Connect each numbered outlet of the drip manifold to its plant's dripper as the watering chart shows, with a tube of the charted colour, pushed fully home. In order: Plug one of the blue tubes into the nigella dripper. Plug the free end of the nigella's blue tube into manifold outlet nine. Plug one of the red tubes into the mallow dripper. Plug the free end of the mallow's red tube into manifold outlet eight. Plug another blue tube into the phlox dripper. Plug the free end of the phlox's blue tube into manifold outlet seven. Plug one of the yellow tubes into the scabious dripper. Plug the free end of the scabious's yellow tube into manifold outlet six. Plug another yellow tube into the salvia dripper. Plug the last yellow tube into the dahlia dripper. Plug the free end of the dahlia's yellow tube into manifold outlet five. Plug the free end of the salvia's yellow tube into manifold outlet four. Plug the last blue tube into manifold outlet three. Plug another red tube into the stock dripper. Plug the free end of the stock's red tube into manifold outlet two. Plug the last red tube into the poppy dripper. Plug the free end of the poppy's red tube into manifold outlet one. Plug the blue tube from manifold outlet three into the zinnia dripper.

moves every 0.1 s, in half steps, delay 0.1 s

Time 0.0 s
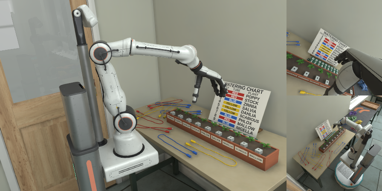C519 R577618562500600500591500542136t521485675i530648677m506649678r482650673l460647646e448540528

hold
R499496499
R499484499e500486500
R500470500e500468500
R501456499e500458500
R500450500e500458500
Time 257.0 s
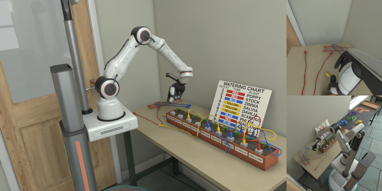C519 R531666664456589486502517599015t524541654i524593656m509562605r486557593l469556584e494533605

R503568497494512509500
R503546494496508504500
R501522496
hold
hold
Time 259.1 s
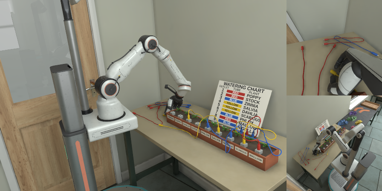C519 R523688666450585482504523597016t524540655i524593656m509562605r486557593l469556584e503547613

R501514499
Rt500502500i499499501
Rt500504500i499498502
R497508494t500504500
Rt500504500i499498502
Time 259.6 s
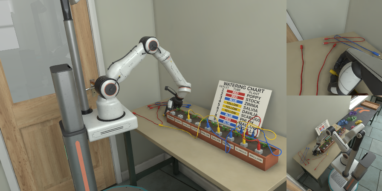C519 R523690667450585484504521598012t524542655i526589654m509562605r486557593l469556584e504548614

Rt500503500i499498502
Rt500503500i500497502
Rt500503500i500497502
Rt500504500i500497501
Rt500504500i500497501
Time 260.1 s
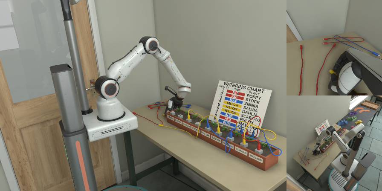C519 R524690667450585484505521598005t524547655i526585655m509562605r486557593l469556584e504548614

Rt500498500i500497501
Ri499500501
Rt501504498i500498499m500500499r500500499l501500499
Rt501513495i501492496m500500495r500500496l501501496
Rt502517493i502488494
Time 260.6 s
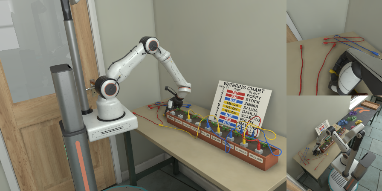C519 R524690667450585484505521598002t524549654i526581655m509562605r486557593l470556584e504548614

R496506493t502513494m500500495r500500496l501501496
Rt502514494i502488494m500500496r500500496l501501497
Rm500500496r500500496l500501497
Rm500500496r500501496l500500497
Rm500500496r500501496l500501497
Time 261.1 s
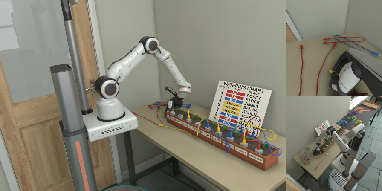C519 R523690667450585484505521598000t524552654i526580655m509562597r486557587l470558578e504548614

R496506493t502515492i503486493m500500496r500501496l500501497
R496498493t502517491i503485492m500500496r499501497l500501497
R496490493i503484492m500501497r499501497l500501497
R496474496m500502498r499502498
R500454497501500499500t502514493i502487493m500502498
